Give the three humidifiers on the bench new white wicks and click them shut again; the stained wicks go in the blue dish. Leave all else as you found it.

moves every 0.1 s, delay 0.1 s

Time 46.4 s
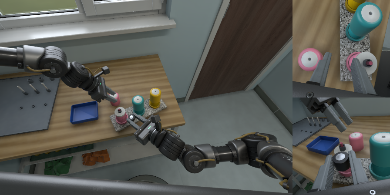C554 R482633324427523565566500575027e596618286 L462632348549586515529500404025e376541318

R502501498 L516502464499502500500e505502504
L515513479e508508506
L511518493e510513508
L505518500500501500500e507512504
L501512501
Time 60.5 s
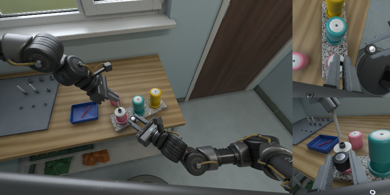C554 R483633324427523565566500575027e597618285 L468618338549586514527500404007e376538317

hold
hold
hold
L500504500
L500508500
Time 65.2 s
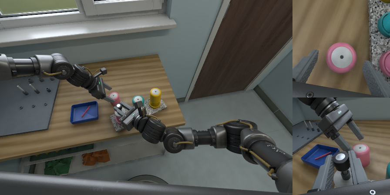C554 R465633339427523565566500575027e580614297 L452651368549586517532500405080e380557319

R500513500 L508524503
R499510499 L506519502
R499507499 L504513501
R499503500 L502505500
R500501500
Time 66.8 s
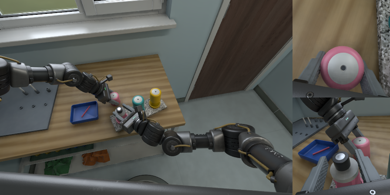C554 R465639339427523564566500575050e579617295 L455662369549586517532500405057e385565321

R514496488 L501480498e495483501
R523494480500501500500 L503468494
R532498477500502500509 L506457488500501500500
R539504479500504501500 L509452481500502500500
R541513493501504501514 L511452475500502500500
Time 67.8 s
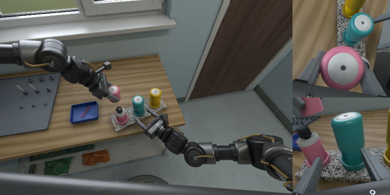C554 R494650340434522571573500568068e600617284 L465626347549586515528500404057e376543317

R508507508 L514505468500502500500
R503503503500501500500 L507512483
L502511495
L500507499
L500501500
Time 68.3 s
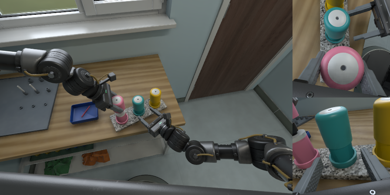C554 R496653342435522572574500567068e600617284 L469630338550586514527500404057e378546319

hold
hold
L500505500
L500511500
L500516500
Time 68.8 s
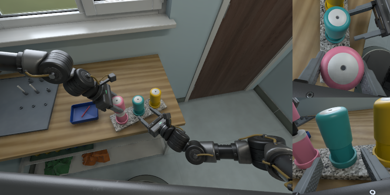C554 R496652342435522572574500567068e600617284 L469632339550586514527500404057e378548319

L500517500
L500519500
L500519500
L500520500
L500520500e503510501
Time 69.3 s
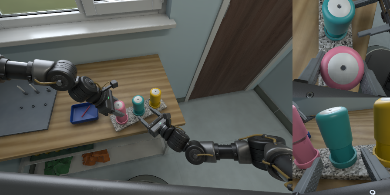C554 R496652342435522572574500567068e600617284 L469640339550586514527500404057e379554319

L500518501e503509501
L501514501
L502513502
R500501501 L503516503
L503517503
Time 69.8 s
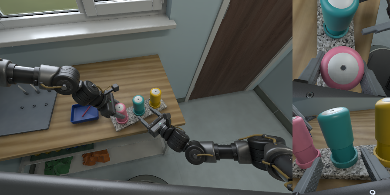C553 R496652343435521573574500567068e600617286 L469646340550586514527500404057e380558321

hold
hold
L502513502
L501509501
L501506501
L500503500
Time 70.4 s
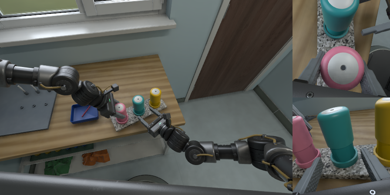C554 R496653342435522573574500567068e600617285 L469645339550585514527500404057e379558319

L500501500
L500500500
L500499500
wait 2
L501502500
L501504501499500501525
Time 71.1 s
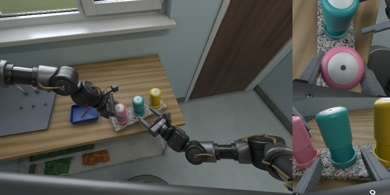C554 R496652342435522572574500567068e600617284 L469645339550585514527500404057e379558318

hold
hold
hold
L500501500500500500500
hold
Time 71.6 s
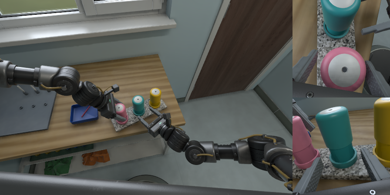C554 R496653342435522572574500567068e600617284 L469646339550586514527500404082e380558319

L501499499
R497501503 L506498501
R495502507 L514496505
R490504512 L525494513500498500500
R486505516 L533493521500496500500e532495520
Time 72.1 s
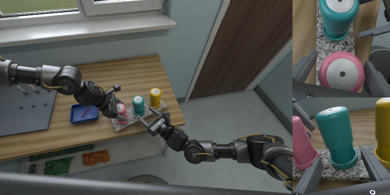C554 R494653344435522573574500567068e598617286 L473645340550586514527500404082e385558322

R484505518 L537497524500496500500e538497521
R485505517 L535501523500496500500
R488504513 L527504515
R491502509 L518503508
R495501504 L509502503
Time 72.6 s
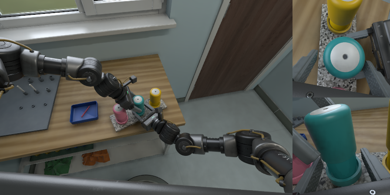C554 R487655351435522572574500567068e590618289 L488645350549586517533500405082e398558329

hold
hold
hold
R500500500500500500460 L500500499500500500460
R500500500500500500460 L500500499500500500460
R500500500500500500460 L500500500500500500460
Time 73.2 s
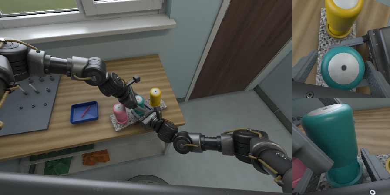C554 R486656352435522572574500567064e589618290 L491645351549586517533500406082e401559330

R501500500500500500460 L500500500500500500460
R501500500500500500490 L500500500500500500460
R501500500500500500490 L500500500500500500490
R501501500500500500490 L500498500500500500490
R501503500 L500494500500500500490
R501504500 L500489500
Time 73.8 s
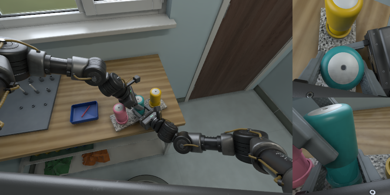C554 R486656352435522572574500567050e589618290 L491645351549586517533500406057e401559330

L500483500
L500481500
L500476501
R501503500 L499467505e496473501
R501501500 L495459510e495466500
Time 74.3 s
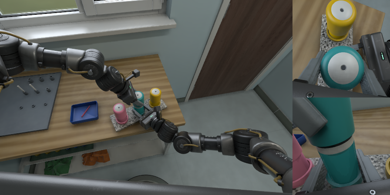C554 R486656353435522572574500567050e589618290 L490633351549585517533500406057e399551331

R501500500500500500518 L489468519500499500500
L482494530
L479517536500498500500
R499500500 L479533535500498500500
R499497500 L480540532500497500500
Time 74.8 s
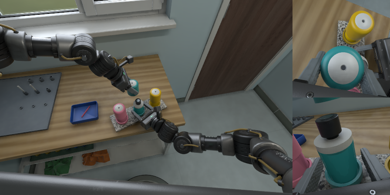C554 R486656352435522572574500567068e589618290 L483630364549586517534499406057e396546329

R500493499 L481542530e506524501
R502484498500500499500 L483543527501498501500
R502474498499500499500 L486544524501498501500
R503468499499500499493 L490540516
R502470498 L495532507
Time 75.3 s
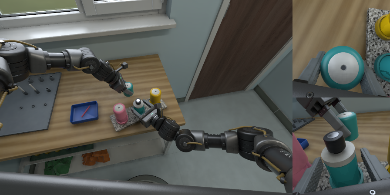C554 R487648352435523572574500567068e592615291 L474652378547586519538500407057e399559329

R501476498500500500488 L499524501
R500485499e504492506 L500517499
R500492500 L501510500
hold
hold
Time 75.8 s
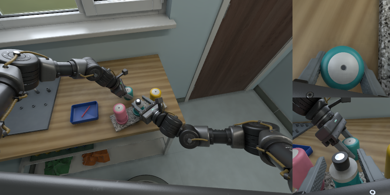C554 R487639351435523572574500567056e595611295 L474662379548586519538500407057e403568329

hold
R500500500500500500460 L499500499500500500521
R500500500500500500460
R500500500500500500460 L500500500
hold
R500500499500500500460
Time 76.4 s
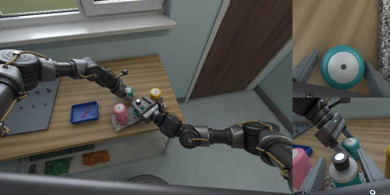C554 R487639351435523572574500567048e595611295 L474662379548586520538500407078e403568329

R500500499500500500460
hold
hold
R500497500 L500497500
R500491500 L500492500
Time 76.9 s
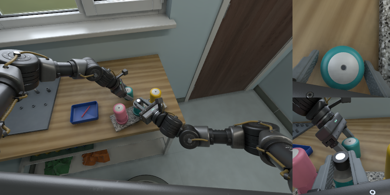C554 R487639351435523572574500567026e595611295 L474662379548586519538500407078e403568329

R501484500 L500481500
R502477498 L500469500e492478502
R509480490 L502461495500500500491e490472502
R522493476 L506458486500501500500e486471499
R530504466 L511460475500501500475e488475499
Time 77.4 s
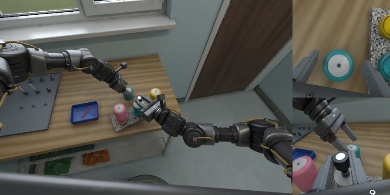C554 R490631348435524572574500567026e598609296 L474649377548586520538500408078e400560329

R531506464 L515464466500502500500e489478498
R525505471 L518470460500503500474e492482498
R517505481 L518472458500503500500e495483499
R509502491 L519480460499503500485
R503501496 L520495462499502500500
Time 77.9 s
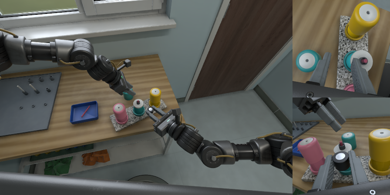C554 R503633334435523572574500567026e611611283 L483630357548586518534501406024e395547329

L519508472
L514517487500501500500
L508518499
L503516502
L500510501
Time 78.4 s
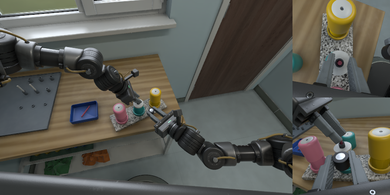C554 R503633334435523572574500567026e611611283 L490636350548586517533501406024e399552330

hold
hold
hold
L500500500500500500483
hold
hold
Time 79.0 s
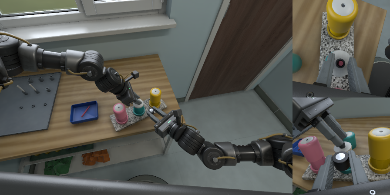C554 R503633334435523572574500567026e611611283 L490638351548586517533500405024e399554330

hold
hold
hold
L500496499500500500497
L500491499
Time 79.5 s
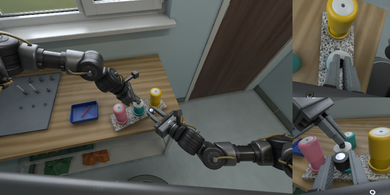C554 R503633334435523572574500567026e611611283 L490638350548586517533500405007e399554330

L500480500e499483501
L500468501e499473501
L500459500
L500456499
L493457500498498501500
